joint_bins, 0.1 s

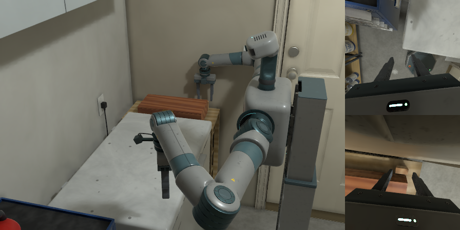R joints 87 88 -96 87 -96 81 -90, 450 -730 868, 0 -10 -99, -100 0 0, 71. L joints 125 87 -102 138 109 -104 73, 342 422 1043, 0 0 -100, 33 -94 0, 63. Torso joints 668. Base. Camera 5 1402 1854, 27 -85 -45, -96 -29 -2

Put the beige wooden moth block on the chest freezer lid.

126 127 126 126 128 125 130 142 128 128 128 128 128 128 128 125 128 128 128 128
